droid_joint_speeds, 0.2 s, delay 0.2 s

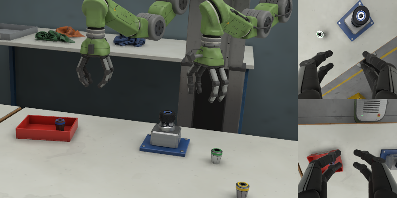R joints 25 -15 61 68 117 151 3, 442 -363 160, 0 0 -100, 0 100 0, 31, tips 18 -23 147, 18 24 147, -18 23 147, -18 -23 147. L joints -26 -13 76 44 130 135 -156, 472 5 169, 1 -1 -100, -67 -74 0, 74, tips 18 45 146, 18 -45 147, -18 -46 147, -18 45 146. Torso joints 847. Base. Camera 1787 73 544, -94 -18 -30, -20 98 5

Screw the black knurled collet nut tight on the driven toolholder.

[0.00, 0.00, 0.00, 0.00, 0.00, 0.00, 0.00, 0.76, 0.000, 0.000, 0.000, 0.000, 0.000, 0.000, 0.000, 0.000, 0.000, 0.000, 0.000, 0.000, 0.07, -0.21, 0.10, 0.12, -0.01, 0.02, -0.08, 0.41, 0.000, 0.000, 0.000, 0.000, 0.000, 0.000, 0.000, 0.000, 0.000, 0.000, 0.000, 0.000, 0.000, 0.000, 0.000, 0.00]
